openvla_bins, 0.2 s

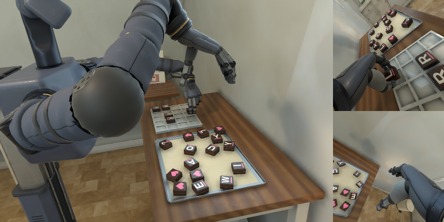R 101 -80 629, 10 91 41, 99 -11 1, 96, tips 15 -12 123, 21 106 124, 4 106 125, -13 107 122, -28 104 102. L 131 -11 1303, 10 91 40, -15 -39 91, 37, tips 15 -21 125, 24 -73 125, 6 -73 125, -10 -41 60, -21 -41 55. Camera 601, -10 -91 -41

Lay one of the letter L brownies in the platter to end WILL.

128 128 128 128 128 128 255 128 128 128 128 128 128 128 128 128 128 128 128 128 128 128 130 140 134 130 131 130 60 128 128 128 128 128 128 128 128 128 128 128 128 128 128 128
